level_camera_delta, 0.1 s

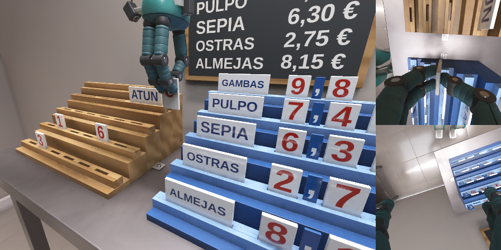R 308 -196 44, 0 100 0, -71 0 71, 126, tips 0 -75 146, 12 74 147, -12 74 147. L -31 33 317, -1 100 -1, 49 1 87, 0, tips 0 8 144, 12 -7 146, -12 -7 146. Base. Head 45 19. Camera 221, 0 32 95, 100 0 0

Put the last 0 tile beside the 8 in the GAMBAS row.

R500499500500500500500 L550488494499500500501t500473482i500523487m500522488 B500500500
